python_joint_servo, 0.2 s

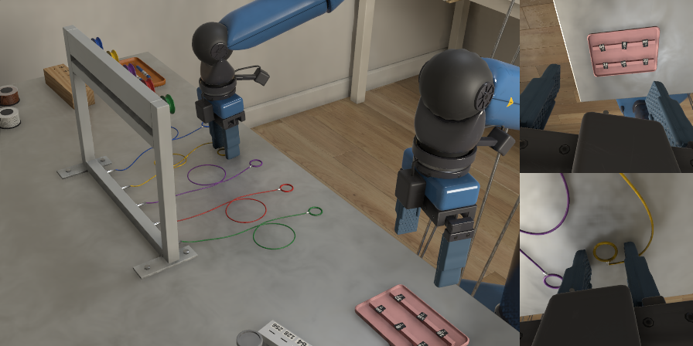R joints -4 35 37 -1 -77 -12, 582 -182 13, -10 -3 -99, 29 -96 0, 38. L joints 24 15 99 0 -114 -24, 475 393 181, 0 0 -100, 0 -100 0, 94. Torso joints 786. Camera 875 980 733, -25 -80 -55, -96 29 1
right.servo_j([-0.077, 0.604, 0.641, -0.025, -1.347, -0.212])
right.gripper.move(0.038)
left.servo_j([0.422, 0.258, 1.735, 0.000, -1.993, -0.422])
left.gripper.move(0.094)
torso.move(0.786)

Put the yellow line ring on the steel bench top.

right.servo_j([-0.077, 0.599, 0.656, -0.025, -1.357, -0.213])
